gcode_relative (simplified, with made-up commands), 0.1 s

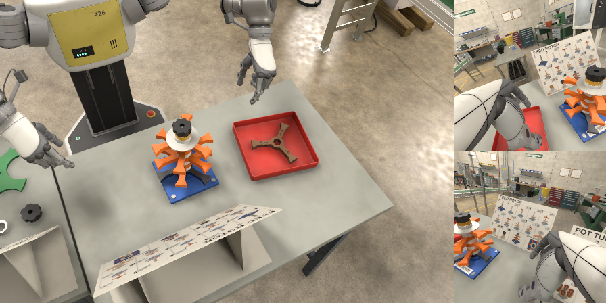R 581 -189 227, -4 42 -91, 100 9 0, 39, tips 12 13 134, 16 89 136, 7 47 80, -11 44 71. L 596 317 244, -1 -31 -95, -100 -2 2, 39, tips 12 -12 134, 16 -89 135, 7 -47 80, -11 -43 71. Base. Camera 1185 -99 997, -47 30 -83, 46 89 6

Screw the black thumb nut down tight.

T2 G91 G1 X-3.8 Y19.6 Z-5.0 A-2.1 B-0.2 C-1.5 S39.5
